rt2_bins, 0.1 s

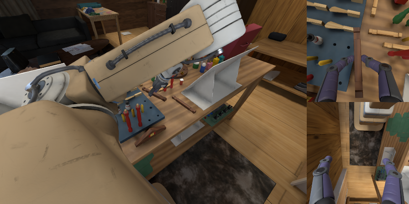R 367 -178 304, 0 0 -100, 0 100 0, 126, tips 0 -74 146, 0 74 147. L 371 492 88, -8 43 -90, 97 24 3, 13, tips 0 15 146, 0 -15 146. Base. Head 55 45. Camera 74 67 536, 40 58 -71, 82 -57 0

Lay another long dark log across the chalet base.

0 128 128 128 128 128 128 0 128 128 128 128 128 128 112 129 142 123 128 150 255 128 127 128 128 130 127 128 128 128 128 128
